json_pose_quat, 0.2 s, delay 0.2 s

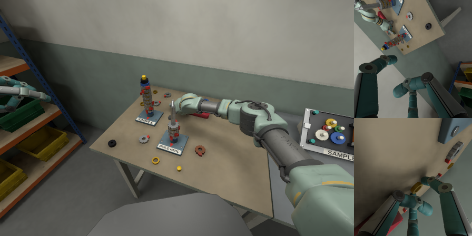R 777 -119 5, 73 12 -67, 66 12 74, 40, tips 0 28 102, 24 14 150, -25 14 150. L 490 335 312, 55 -45 -70, -55 44 -71, 65, tips 0 -28 102, 40 -23 147, -41 -24 147. Base. Head -9 43. Camera 108 -11 554, 72 -11 -68, -15 -99 0
{"right": {"position": [0.777, -0.119, 0.005], "rotation": [0.263, 0.589, 0.699, 0.309], "gripper": 0.040, "thumb": [0.000, 0.028, 0.102], "index": [0.024, 0.014, 0.150], "middle": [-0.025, 0.014, 0.150]}, "left": {"position": [0.490, 0.335, 0.312], "rotation": [0.162, -0.395, 0.834, -0.349], "gripper": 0.065, "thumb": [0.000, -0.028, 0.102], "index": [0.040, -0.023, 0.147], "middle": [-0.041, -0.024, 0.147]}, "base": [0.000, 0.000, 0.000], "head": [-0.155, 0.747]}

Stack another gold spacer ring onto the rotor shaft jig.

{"right": {"position": [0.777, -0.119, 0.004], "rotation": [0.262, 0.589, 0.699, 0.309], "gripper": 0.023, "thumb": [0.000, 0.028, 0.101], "index": [0.019, 0.010, 0.150], "middle": [-0.019, 0.011, 0.149]}, "left": {"gripper": 0.066}}
